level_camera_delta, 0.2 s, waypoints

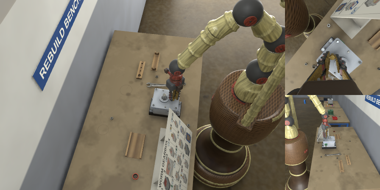R 134 1299 798, 0 100 0, -82 -1 -57, 19. Base. Camera 1465, -3 85 53, 100 4 0

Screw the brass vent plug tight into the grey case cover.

R500500499500557500481 B500500500
